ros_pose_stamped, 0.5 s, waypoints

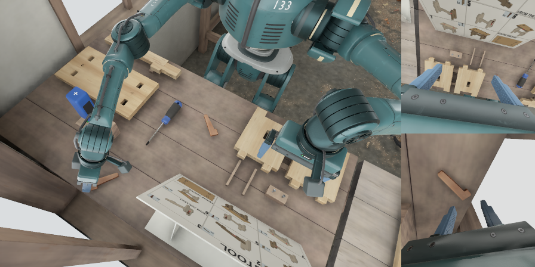R 704 -195 62, 35 -22 -91, 82 55 18, 54. L 470 250 276, 0 0 -100, 0 -100 0, 110. Base. Camera 724 152 750, -42 -19 -89, -51 86 6
right_pose: {position: {x: 0.7041, y: -0.1946, z: 0.0617}, orientation: {x: 0.474, y: 0.855, z: -0.011, w: 0.210}}
right_gripper: {position: 0.0540}
left_pose: {position: {x: 0.4696, y: 0.2503, z: 0.2762}, orientation: {x: 1.000, y: 0.001, z: 0.000, w: 0.000}}
left_gripper: {position: 0.1100}
base: {forward: 0.0000, left: 0.0000, turn_left: 0.000}

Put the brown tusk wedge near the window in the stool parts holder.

right_pose: {position: {x: 0.7089, y: -0.1977, z: 0.0315}, orientation: {x: 0.315, y: 0.911, z: -0.085, w: 0.253}}
left_pose: {position: {x: 0.4697, y: 0.2504, z: 0.2762}, orientation: {x: 1.000, y: 0.001, z: 0.000, w: 0.000}}
base: {forward: -0.0002, left: -0.0001, turn_left: 0.000}
